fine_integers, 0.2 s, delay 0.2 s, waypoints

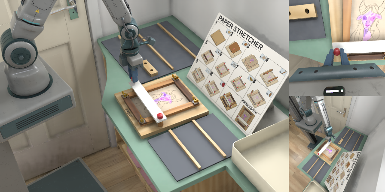R 428 -122 87, 0 0 -100, -15 -99 0, 19. Base. Camera -226 -1227 1065, 41 65 -64, 81 -58 -7
42771,-12238,8650,31313,-2320,-17,1874,0,0,0

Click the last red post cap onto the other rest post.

42808,-12240,7991,31284,-2350,-32,41,6,-2,4
